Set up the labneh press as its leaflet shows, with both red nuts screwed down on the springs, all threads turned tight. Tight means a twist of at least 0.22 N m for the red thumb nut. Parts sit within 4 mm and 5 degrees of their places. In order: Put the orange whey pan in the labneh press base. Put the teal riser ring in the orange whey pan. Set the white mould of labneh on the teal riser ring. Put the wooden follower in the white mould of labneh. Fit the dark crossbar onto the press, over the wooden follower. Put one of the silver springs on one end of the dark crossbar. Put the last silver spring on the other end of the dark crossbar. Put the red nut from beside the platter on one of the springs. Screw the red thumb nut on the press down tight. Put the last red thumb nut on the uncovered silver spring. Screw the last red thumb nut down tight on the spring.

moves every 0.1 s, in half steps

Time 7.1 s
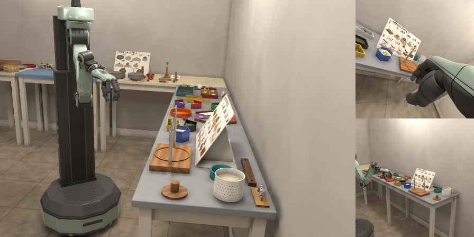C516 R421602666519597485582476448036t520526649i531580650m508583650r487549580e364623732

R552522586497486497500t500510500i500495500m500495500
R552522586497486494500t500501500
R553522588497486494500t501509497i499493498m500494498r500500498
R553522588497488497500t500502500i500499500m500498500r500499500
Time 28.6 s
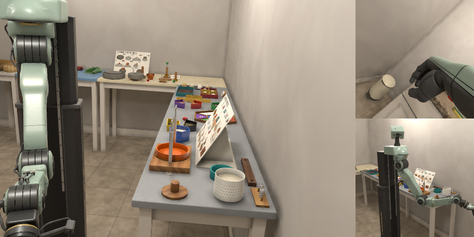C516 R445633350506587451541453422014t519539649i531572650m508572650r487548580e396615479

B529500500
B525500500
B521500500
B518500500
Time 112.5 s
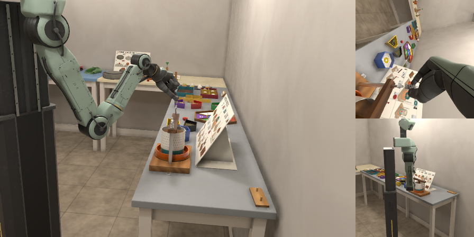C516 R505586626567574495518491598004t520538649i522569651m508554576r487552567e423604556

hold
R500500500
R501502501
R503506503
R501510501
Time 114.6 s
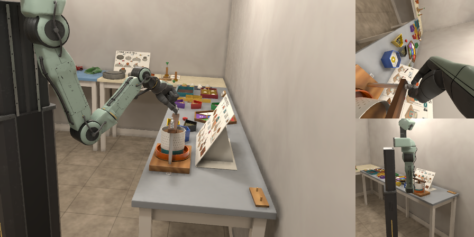C516 R505601627567574495518491598004t520538649i522569651m508554576r487552567e417608550

hold
R500502500t501506498i500495498
Rt501500500i500499500
R500500500t500499500i500501500
hold
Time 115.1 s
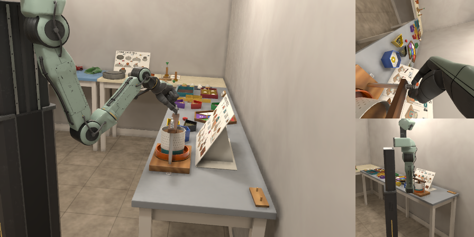C516 R505601627566575495518491598006t519537649i522570651m508554576r487552567e417608550

R500500500t500499500i500501500
Ri500501500
Rt501495500i500505500m500500501r500500501
Rt501493500i499509499m500501504r500498505
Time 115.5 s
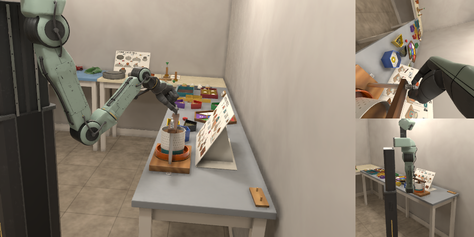C516 R505601627566575495518491598009t519535649i522572651m508554576r487552567e416608550

Rt500495500m500499508r500499506
Rt500499500i499504500m500499505r500499506
R499492499t499502500i499501500m500499507r500499506
R497476500m500498505r500498505
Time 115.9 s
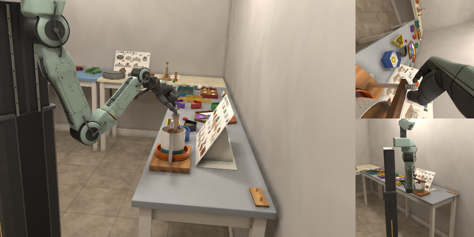C516 R505600627566575495518491598016t520531649i521580650m508553584r487550575e417608550

R494466500t500502500r500498505
R487462501m500500503
R486452502
R490440501
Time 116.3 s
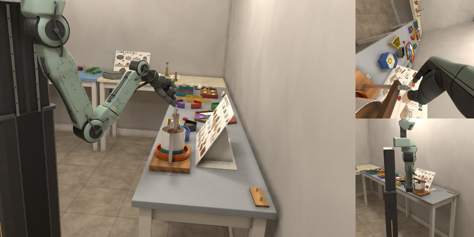C516 R503591627567574495517491598014t520533649i520580650m508552589r487548580e419606554

R494440500
R497448500
R500462500
R500480500
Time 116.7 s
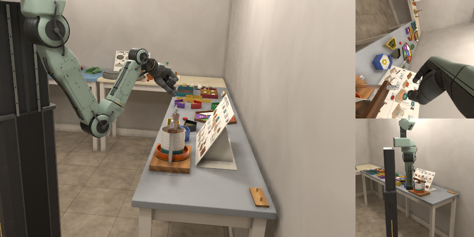C516 R502580627566575495517491598014t520533649i520580650m508552589r487548580e425603560

R500492500
hold
hold
hold
B500500498
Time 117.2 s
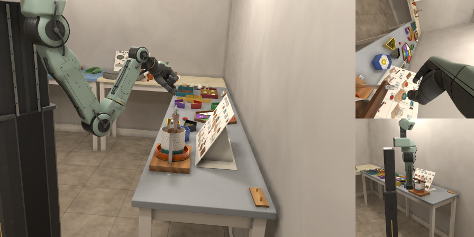C516 R502579627566575495518491598014t520533649i520580650m508552589r487548580e425602560

B500500493
B500500486
B500500479
R503500497 B500500472
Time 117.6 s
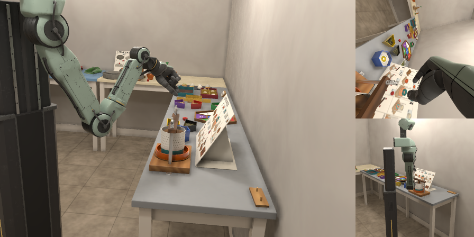C516 R505579622566575492521491597014t520533649i520580650m508552589r487548580e426602558

B500500465
B500500459
B500500454
R499500499 B500500449
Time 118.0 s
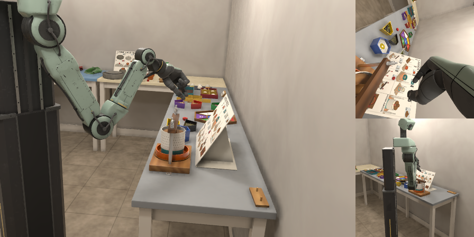C516 R515579605565575484533491594014t520533649i520580650m508552589r487548580e428602552

B500500445
B500500441
B500500438
B500500436
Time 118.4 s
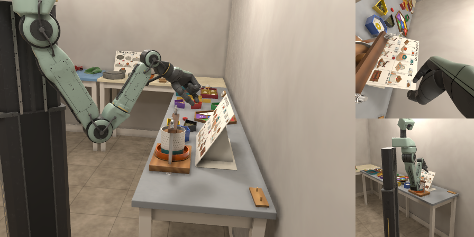C516 R525579579561575473550491586014t520533649i520580650m508552589r487548580e430602542

B500500434
B500500433
R500498497 B500500434
B500500435
